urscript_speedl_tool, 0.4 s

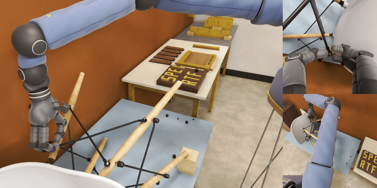R -293 535 554, 8 99 -13, -22 -11 -97, 8, tips 0 -17 158, 15 12 158, -15 16 161. Base. Camera 889, 0 51 86, 100 0 0

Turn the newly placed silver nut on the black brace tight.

speedl(in_tool([-0.006, -0.014, -0.002, 0.19, 0.18, -1.74]), a=5)
rq_move(241)
set_thumb([0.000, 0.000, 0.000])
set_index([0.000, 0.001, 0.003])
set_middle([0.000, -0.002, -0.003])
set_base([0.000, 0.000, 0.000])
